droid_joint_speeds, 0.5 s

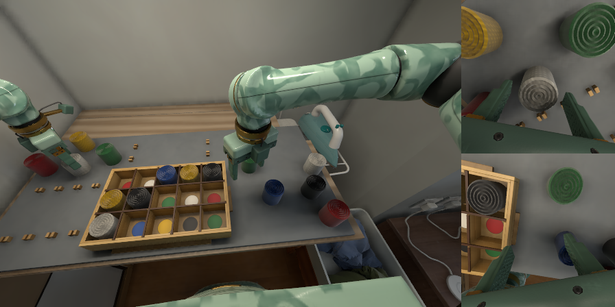R joints 105 27 -100 115 125 -98 92, 385 -73 132, 0 0 -100, 42 -91 0, 72. L joints 91 62 -94 76 120 -99 -1, 510 464 74, -1 0 -100, -71 -71 0, 73. Torso joints 370. Base. Camera 132 -7 492, 64 -6 -76, -9 -100 0

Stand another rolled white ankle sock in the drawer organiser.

[0.00, 0.00, 0.00, 0.00, 0.00, 0.00, 0.00, 0.35, -0.01, 0.01, 0.01, 0.01, -0.02, 0.03, -0.01, 0.62, 0.000, 0.000, 0.000, 0.000]
